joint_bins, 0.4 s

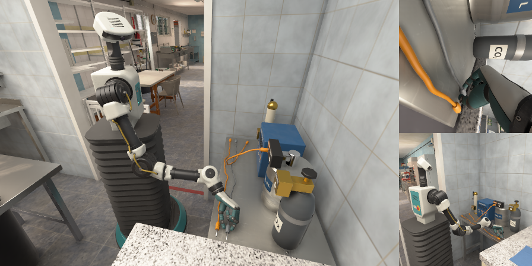R joints 15 15 68 -39 -56 15, 483 -496 15, -20 -69 -70, 96 -27 0, 8, tips 15 30 124, 15 62 126, 6 44 74, -10 40 66, -21 39 59. Torso joints 392. Base. Camera 346 -941 711, 4 87 -49, 100 -6 -1

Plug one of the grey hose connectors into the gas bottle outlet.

128 128 128 128 128 128 0 129 137 125 130 117 124 128 128 127 128 128 127 128 128 128 128 128 128 128
